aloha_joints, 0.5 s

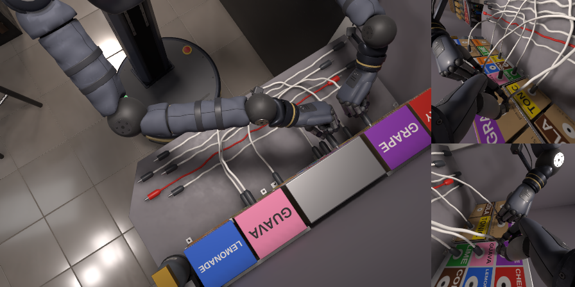R joints 51 5 -59 75 32 -34 -32, 662 127 205, 70 10 -71, 13 96 26, 0, tips 15 36 125, 16 57 126, 6 44 74, -10 40 66, -21 39 59. L joints 44 35 -33 79 68 -64 -100, 678 242 188, 70 10 -71, 12 96 26, 0, tips 15 -35 124, 17 -56 125, 6 -44 74, -10 -40 65, -21 -39 59. Torso joints 841. Camera 638 -229 1117, -15 13 -98, 64 76 0
[0.761, 0.612, -0.571, 1.377, 1.184, -1.115, -1.740, 0.00, 0.015, -0.035, 0.124, 0.017, -0.056, 0.125, 0.006, -0.044, 0.074, -0.010, -0.040, 0.065, -0.021, -0.039, 0.059, 0.882, 0.094, -1.033, 1.301, 0.551, -0.600, -0.550, 0.00, 0.015, 0.036, 0.125, 0.016, 0.057, 0.126, 0.006, 0.044, 0.074, -0.010, 0.040, 0.066, -0.021, 0.039, 0.059, 0.841]

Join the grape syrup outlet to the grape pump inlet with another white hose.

[0.832, 0.551, -0.588, 1.243, 1.187, -1.118, -1.797, 0.00, 0.021, -0.078, 0.099, 0.025, -0.015, 0.097, 0.006, -0.044, 0.068, -0.010, -0.040, 0.060, -0.021, -0.039, 0.054, 0.943, 0.082, -1.062, 1.168, 0.681, -0.525, -0.638, 0.00, 0.021, 0.081, 0.097, 0.026, 0.014, 0.096, 0.006, 0.044, 0.069, -0.010, 0.040, 0.060, -0.020, 0.040, 0.055, 0.841]
